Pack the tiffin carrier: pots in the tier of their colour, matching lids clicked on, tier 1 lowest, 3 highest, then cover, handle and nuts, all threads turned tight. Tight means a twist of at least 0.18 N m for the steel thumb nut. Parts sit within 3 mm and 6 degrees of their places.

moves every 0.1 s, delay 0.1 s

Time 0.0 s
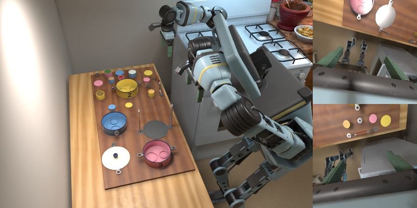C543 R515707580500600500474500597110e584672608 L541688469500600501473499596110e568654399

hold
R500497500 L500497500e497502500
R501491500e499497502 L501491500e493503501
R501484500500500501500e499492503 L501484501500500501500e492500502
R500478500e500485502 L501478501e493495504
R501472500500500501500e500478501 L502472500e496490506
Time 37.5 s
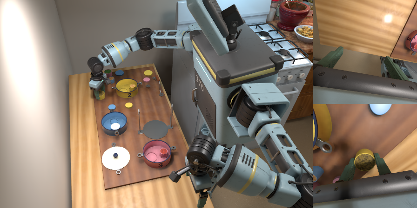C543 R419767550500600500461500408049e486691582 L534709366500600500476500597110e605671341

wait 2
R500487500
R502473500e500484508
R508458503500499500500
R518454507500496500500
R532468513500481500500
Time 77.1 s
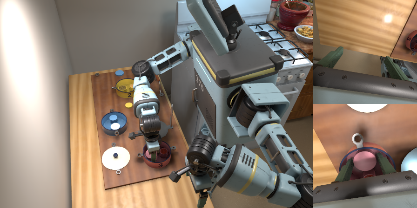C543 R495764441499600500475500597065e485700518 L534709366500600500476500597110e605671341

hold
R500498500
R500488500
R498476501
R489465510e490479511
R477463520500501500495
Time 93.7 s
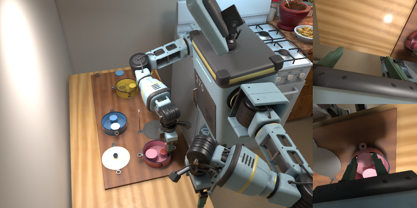C543 R514754446501600500525500403041e482689516 L534709366500600500476500597110e605671341

R494501499
R489502497
R489504497
R492507498
R495509499
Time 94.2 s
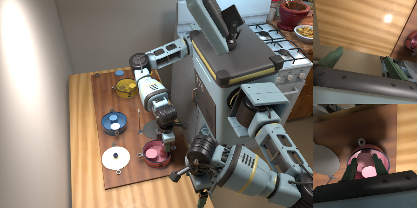C543 R510755445501600500525500403041e482689517 L534709366500600500476500597110e605671341

R497509499
R498509499
R499509499
R500509500
R500509500
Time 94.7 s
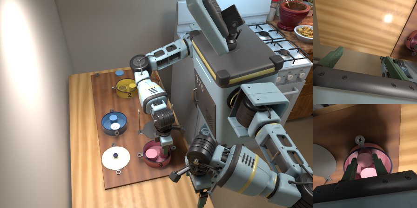C543 R509760445501600500525500403041e483692516 L534709366500600500476500597110e605671341

R500509500
R500508500
R500510500
R500513500
R500514500
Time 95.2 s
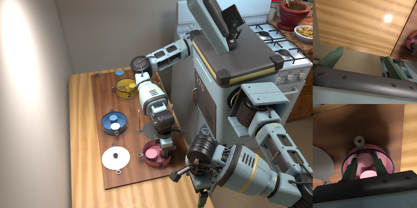C543 R509763445501600500525500403042e484694516 L534709367500600500476500597110e605670341

R500511500
R500504500
R500499500
R500494500
R500490500
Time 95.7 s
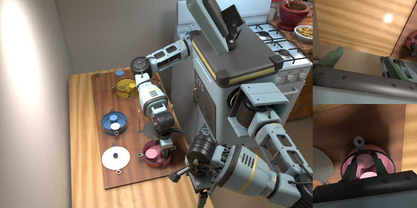C543 R509764445501600500525500403041e483694516 L534709366500600500476500597110e605671341

R500492501
hold
hold
hold
R500505499
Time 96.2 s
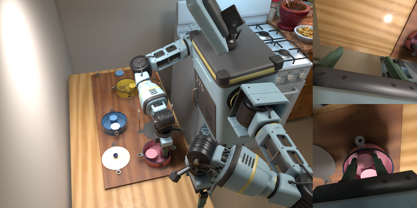C543 R509761445501600500525500403041e483693517 L534709366500600500476500597110e605671341

R500510499e501502498
R500508499
R500502500499500500510
R500500500
R500500500500500500500
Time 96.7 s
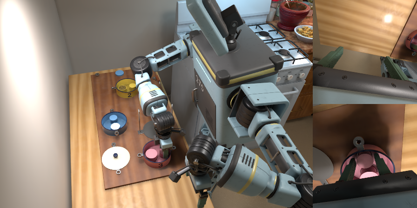C543 R509764445501600499525499403051e483693516 L534709366500600500476500597110e605671341

hold
R500498500
R500489500
R499478503
R496471517
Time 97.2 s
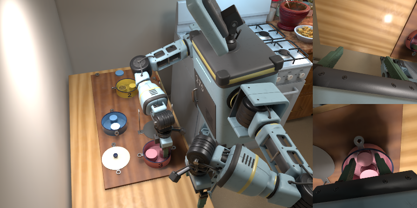C543 R509759445501600500525499403051e482691517 L534709366500600500476500597110e605671341

R492470533500500500523
R489480547500503500500
R487492555501507500500
R486499558501516499500
R486500558501526499500e500496562
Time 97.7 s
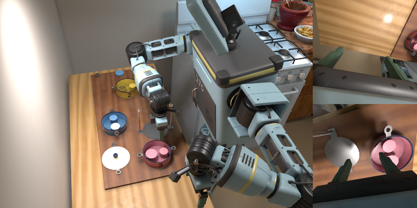C543 R502750470500600500513499401074e476685543 L534709366500600500476500597110e605671341

R487500557501534499500
R487500555501539500500
R487502554501542500500
R487500553501543500500
R487500553501542499500
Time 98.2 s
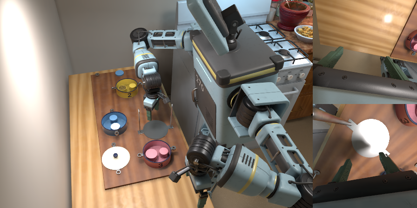C543 R494750501500600500443500418074e482685577 L534709366500600500476500597110e605670341

R487500553500542499500
R487501553500542500500
R487501553501542500500e536491548
R488501553501541499500
R489501554501540499500
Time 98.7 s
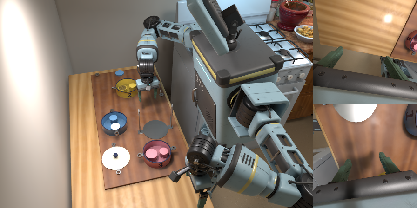C543 R487750530500600499401500484074e501681605 L534709366500600500476500597110e605671341

R491502557501533500500
R493504559500525500500
R495505559500515500500
R497506559500507500500
R500507558
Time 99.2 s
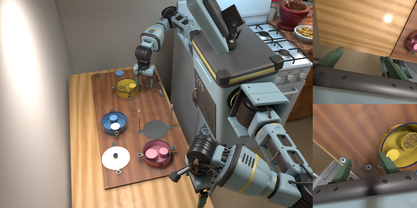C543 R483752563501600499403501525074e527676623 L534709366500600500476500597110e605670341

R501508559501500501500
R504509558
R506509558e535491507
R508510556e532494505
R508510553e527495503
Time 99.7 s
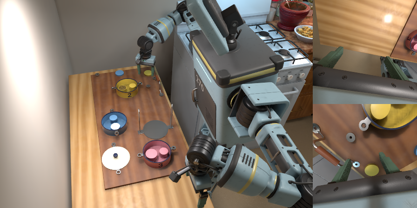C543 R486758598500600500403500525074e548671628 L534709366500600500476500597110e605670341

R507508542
R505505528
R502502514
hold
hold
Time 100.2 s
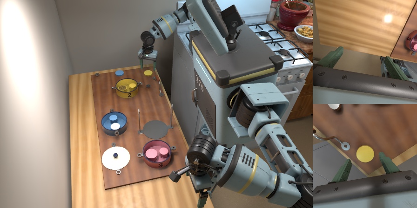C543 R488760609500600500403500525074e553669629 L534709366500600500476500597110e605671341

hold
R500508500
R499515501
R499519501
R500518500
R501515500
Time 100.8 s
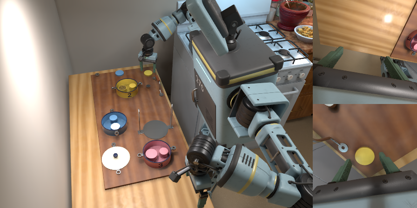C543 R487767609500600500403500525074e549670628 L534709366500600500476500597110e605671341

R500510500
R500505500
hold
R500502500
R500502500500500500474
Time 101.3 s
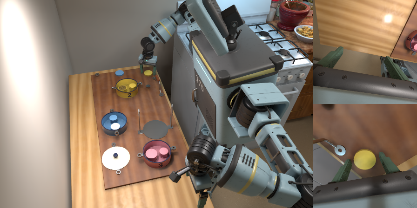C543 R487769609500600500403500525074e548671628 L534709366500600500476500597110e605671341

hold
hold
hold
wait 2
R497493497499501500500
R492484492499502500490
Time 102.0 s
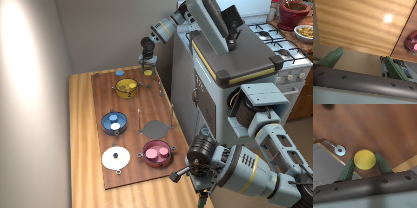C543 R487768608500600500403500525055e548671628 L534709366500600500476500597110e605671341

R483477482500507500500
R474473473500513500500
R469473467500522500500
R466476464500530499500
R465482462500533499500
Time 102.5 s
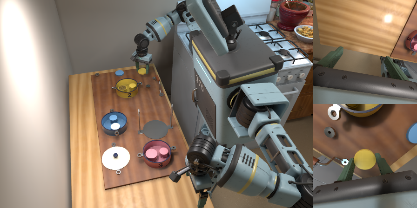C543 R475756596500600500413500550055e538673626 L534709366500600500476500597110e605671341

R464488461500533499500
R462495460500534500500
R462500460500533500500e453506478
R464503461500527500500
R466504464500519500500
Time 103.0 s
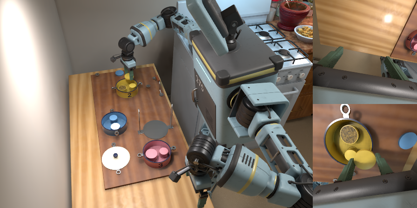C543 R453752571500600500462500592055e513677615 L534709366500600500476500597110e605670341

R475507472500511500500
R483505482
R492502492
R498501498
R500500500
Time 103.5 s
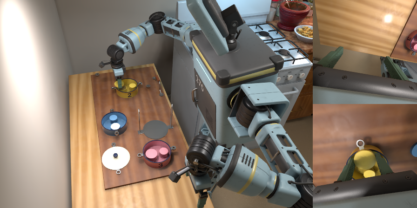C543 R445754562500600500471500596055e504680608 L534709366500600500476500597110e605670341

hold
R501500500
R505500501
R509501502
R509504502
R507506501
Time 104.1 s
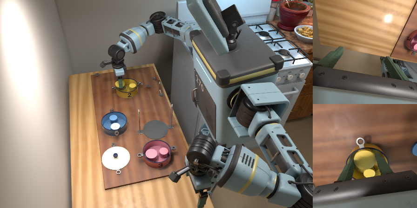C543 R448755563500600500471500596055e506680610 L534709366500600500476500597110e605670341

R505508500
R503509500
R502510500
R501510500
R500509500
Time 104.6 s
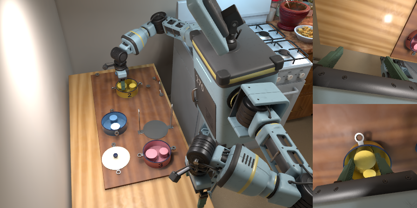C543 R450760563500600500471500596055e506682610 L534709366500600500476500597110e605670341

R499509500
R500509500
R500509500
R501511500
R501514500
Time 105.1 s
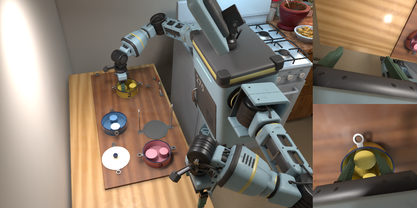C543 R450762563499600500471500596055e506683609 L534709366500600500476500597110e605670341

R501515500499500499500
R501512500
R501505500
R501500500
R501495500
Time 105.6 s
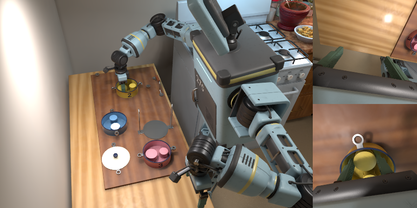C543 R450764563499600500471500596055e506683609 L534709366500600500476500597110e605671341

R501491500
R500492500
R500496500
hold
hold
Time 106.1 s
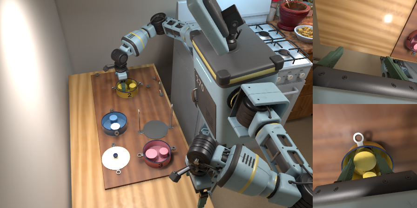C543 R450761563500600499471501596055e506682610 L534709366500600500476500597110e605670341

R500505500
R500509500
R500507500
R500503500500500500510
hold
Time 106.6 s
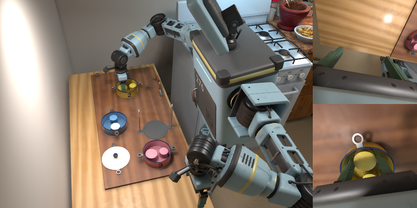C543 R450764563500600499471501596057e506683609 L534709366500600500476500597110e605670341

hold
hold
R500498500
R500490500e500493501
R499480502
R497473513
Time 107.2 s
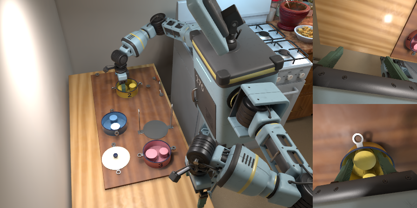C543 R450761563500600499471501596065e507681610 L534709366500600500476500597110e605670341

R496473527500499500509
R493485541501497500500
R490500551501496500500
R490510554500495500500
R490512554500494500500
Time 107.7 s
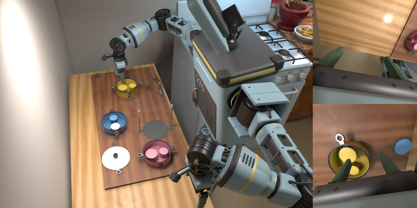C543 R446753583500600500467500594074e514678615 L534709366500600500476500597110e605670341

R490512552501494500500
R491511548501495500500
R493509537
R495506525
R497503512
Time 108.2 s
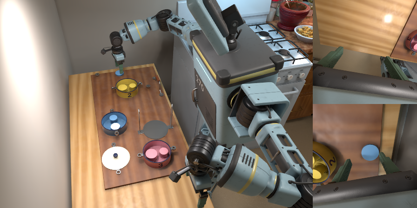C543 R441759607501600499459501591074e514680615 L534709366500600500476500597110e605670341

hold
hold
hold
R501508500e499498499
R501516499
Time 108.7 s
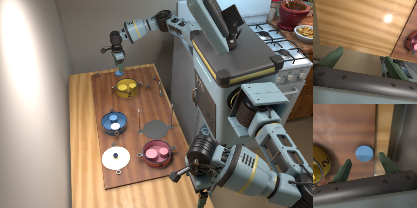C543 R441761609500600500459500591074e513680615 L534709366500600500476500597110e605670341

R500519499500500501500
R500519499
R500515499
R500510500
hold
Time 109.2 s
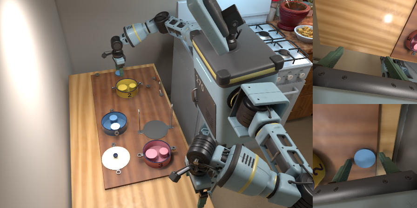C543 R441769608500600500459500591074e511683613 L534709366500600500476500597110e605670341

R500501500
R500501500500500500473
hold
hold
hold
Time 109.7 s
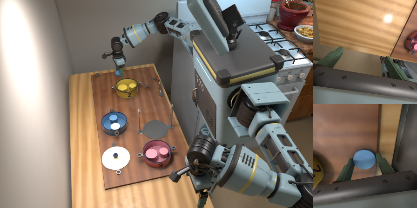C543 R441769609499600500459500591055e511683613 L534709366500600500476500597110e605670341

hold
hold
R500489499
R500476495
R501468478500498500500
R503469458500496500500
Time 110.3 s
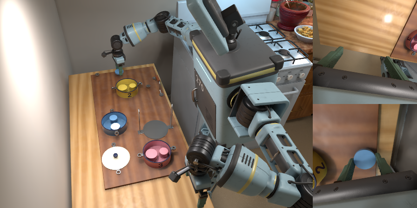C543 R441761604499600500458500591055e513680615 L534709366500600500476500597110e605670341

R503474445500491500500
R503482439500486499500
R502486437500480499500e483496489
R503487438500476500500
R503488437500474500500
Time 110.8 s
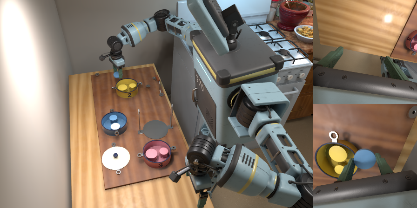C543 R443750572499600500433499574055e507678611 L534709366500600500476500597110e605670341

R504491437500474499500
R503494437500473499500
R503497437499473500500e472500472
R503499437499473500500e471500468
R503501437500473500500e471502463
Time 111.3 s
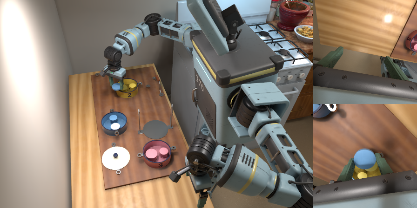C543 R445747541500600500407500537055e493679596 L534709366500600500476500597110e605670341

R503504437500474500500e472505459
R503505437500474500500e475505456
R503509438500476500500e477507453
R502509437499479501500e480507450
R503511439499484500500e484509449
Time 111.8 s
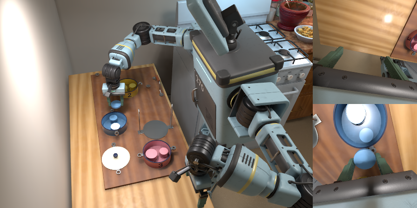C543 R447750506500600500401500489055e480682571 L534709366500600500476500597110e605671341

R502509443500490501500e488507450
R502508454500495501500
R501505469
R500501485499499500500
R500501496
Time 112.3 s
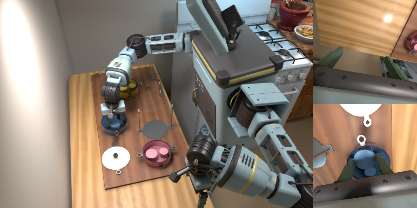C543 R449754481500600500403500475055e476685551 L534709366500600500476500597110e605671341

hold
hold
R499500505
R498501509
R498503510
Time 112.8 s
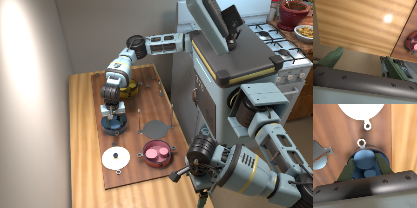C543 R448754482500600500403500475055e477685553 L534709366500600500476500597110e605671341

R499506508
R499508505
R499509502
R499509501
R500509501
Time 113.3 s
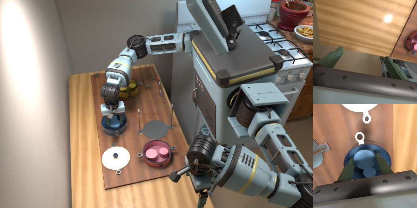C543 R448758485500600500403500475055e477687554 L534709366500600500476500597110e605671341

R500509500
R500509500
R500509500
R500509500
R500511500
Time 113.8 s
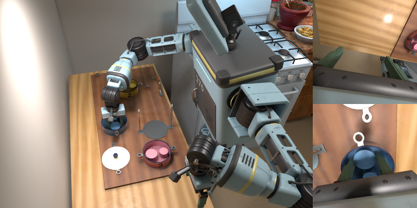C543 R448762485500600500403500475055e478689554 L534709366500600500476500597110e605670341

R500514500
R500514500
R500511501
R500505501
R500499501
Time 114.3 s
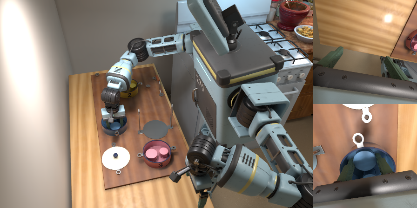C543 R448764485500600500403500475055e478690554 L534709366500600500476500597110e604671341

R500495501
R500491501e499491501
R500492500
hold
R501501500
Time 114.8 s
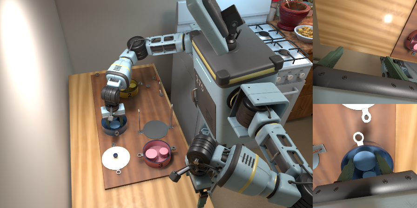C543 R448761485500600500403500475055e477688554 L534709366500600500476500597110e605670341

hold
hold
R500505500
R500510500
R500509500
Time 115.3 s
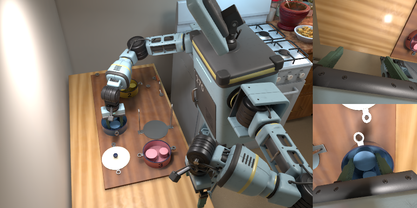C543 R448763485500600500403500475055e477689554 L534709366500600500476500597110e605670341

R500503500500500500510
hold
hold
hold
R500499500
R500494500
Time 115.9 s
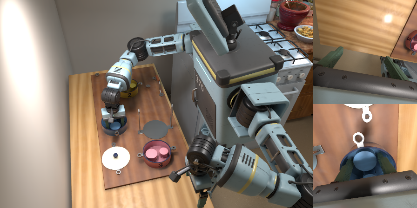C543 R448764485500600500403500475065e477689554 L534709366500600500476500597110e605670341

R500489500
R500487499
R500489500
R500494500
R500498500
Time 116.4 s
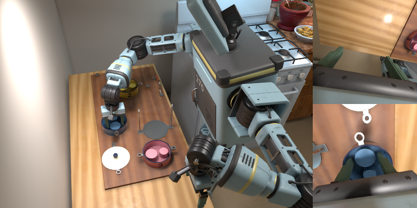C543 R448759485500600500403500475065e477687554 L534709366500600500476500597110e605670341

hold
R500500500500500500465
hold
hold
hold
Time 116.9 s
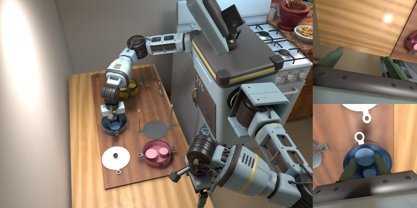C543 R448758485500600500403500475035e477687554 L534709366500600500476500597110e605670341

hold
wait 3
R500504499
R500508499
R500509500
R499509501
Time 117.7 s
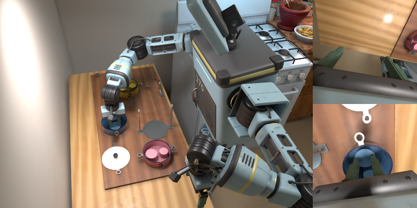C543 R448760485500600500403500475030e477688554 L534709366500600500476500597110e605670341

R499513501
R500516501
R500516501
hold
R499511501
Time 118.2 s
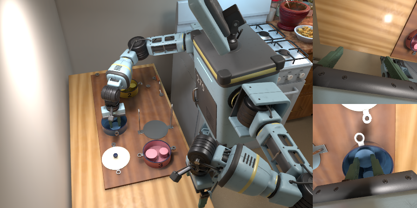C543 R448761485500600500403500475030e477688554 L534709366500600500476500597110e605670341

R499506501
R499500501
R499496501
R499495501
hold
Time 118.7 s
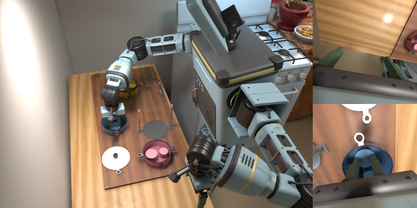C543 R447760485500600500403500475030e477688554 L534709366500600500476500597110e605671341

R501500500
hold
hold
hold
R501500500500500500534
hold
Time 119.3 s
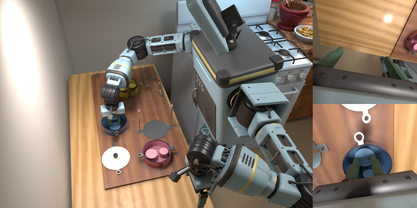C543 R448759485500600500403500475032e477688554 L534709366500600500476500597110e605670341

hold
hold
hold
R500501500
R500503500
